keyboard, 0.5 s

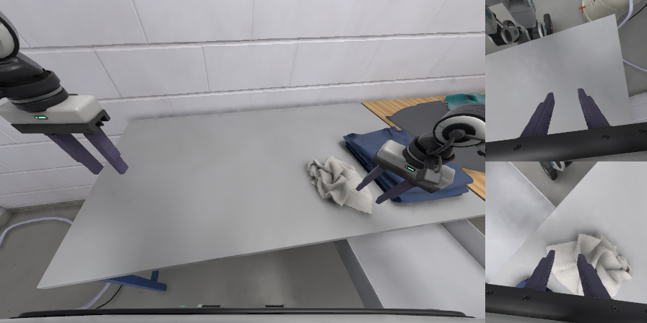R 386 425 256, -1 100 8, -70 -6 72, 47. L -317 294 245, 0 100 0, -100 0 -1, 50. Base. Head 0 48. Camera 1326, 0 74 67, 100 0 0

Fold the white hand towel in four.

R> d24 f31 s7 k1 e16 j3 z3
